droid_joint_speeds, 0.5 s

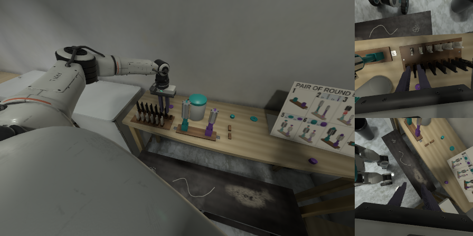R joints 118 64 -98 104 -65 89 -29, 443 -263 328, 9 28 -96, 95 -32 0, 51. L joints 91 57 -110 71 -83 72 -145, 520 445 80, 0 0 -100, -38 92 0, 22. Torso joints 326. Base. Head 38 46. Camera 134 50 576, 55 43 -72, 61 -79 0

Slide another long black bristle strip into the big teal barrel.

[0.00, 0.00, 0.00, 0.00, 0.00, 0.00, 0.00, 0.60, 0.00, 0.00, 0.00, 0.00, 0.00, 0.00, 0.00, 1.00, 0.000, 0.000, 0.000, 0.000, 0.00, 0.00]
